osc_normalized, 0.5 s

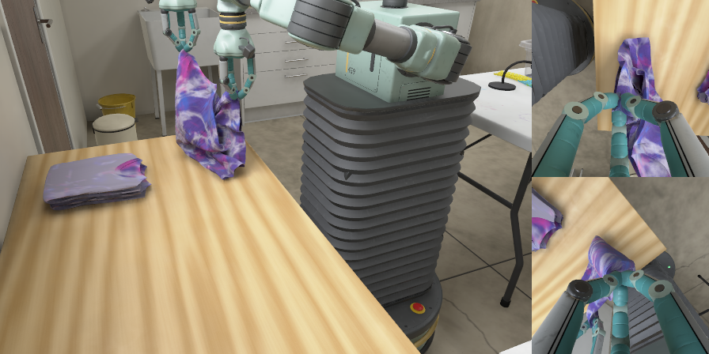R 546 -173 278, 0 0 -100, -96 -26 0, 0, tips 0 -4 147, 5 4 148, -11 7 145. L 460 12 198, 0 0 -100, 84 55 0, 3, tips 0 8 147, 8 -6 148, -9 -7 147. Base. Camera 746 950 509, -31 -82 -49, -93 36 0

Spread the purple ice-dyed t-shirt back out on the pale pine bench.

[-0.139, -0.075, 0.229, 0.004, -0.004, 0.151, 0.65, 0.000, 0.000, 0.000, 0.000, 0.000, 0.000, 0.000, 0.000, 0.000, 0.076, 0.450, 0.393, -0.006, -0.001, -0.544, 0.66, 0.000, 0.000, 0.000, 0.000, 0.000, 0.000, 0.000, 0.000, 0.000, 0.000, 0.000, 0.000]
